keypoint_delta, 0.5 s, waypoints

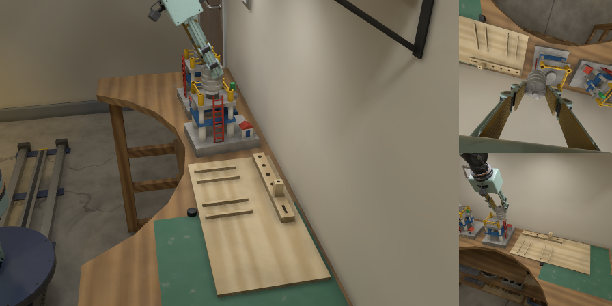R -54 495 1266, 39 91 11, -31 2 95, 57. Camera 772, 0 53 85, 100 1 0

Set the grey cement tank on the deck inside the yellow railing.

R494530555498499515504497496
